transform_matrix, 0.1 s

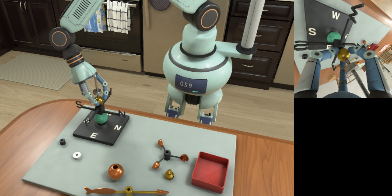R 397 -287 148, 11 48 -87, 18 85 49, 29, tips 0 -21 147, 20 12 146, -20 12 146. Base. Camera 1069 143 720, -76 -27 -59, -33 94 -1
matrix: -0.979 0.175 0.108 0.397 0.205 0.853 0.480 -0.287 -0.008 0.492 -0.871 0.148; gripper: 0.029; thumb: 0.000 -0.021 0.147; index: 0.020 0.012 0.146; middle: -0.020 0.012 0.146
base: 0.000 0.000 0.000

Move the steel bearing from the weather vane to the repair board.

matrix: -0.979 0.175 0.108 0.397 0.206 0.853 0.480 -0.286 -0.008 0.492 -0.871 0.146; gripper: 0.015; thumb: 0.000 -0.021 0.146; index: 0.019 0.012 0.146; middle: -0.019 0.012 0.146
